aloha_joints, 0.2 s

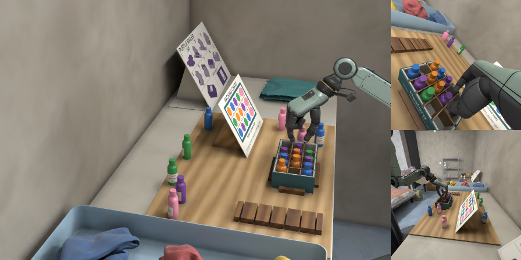R joints 49 -4 119 22 -82 -32, 433 -266 127, 4 -1 -100, 97 -24 4, 16, tips 19 32 148, 20 81 150, 8 52 88, -13 49 79. Torso joints 718. Base. Camera 1314 937 908, -35 -82 -46, -92 39 0
[0.858, -0.071, 2.070, 0.382, -1.423, -0.563, 0.14, 0.019, 0.032, 0.148, 0.020, 0.081, 0.150, 0.008, 0.052, 0.088, -0.013, 0.049, 0.079, 0.718, 0.000, 0.000, 0.000]

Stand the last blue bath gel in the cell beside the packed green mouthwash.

[0.878, -0.111, 2.139, 0.289, -1.401, -0.421, 0.14, 0.019, 0.031, 0.148, 0.020, 0.080, 0.150, 0.008, 0.052, 0.089, -0.013, 0.049, 0.079, 0.718, 0.000, 0.000, 0.000]
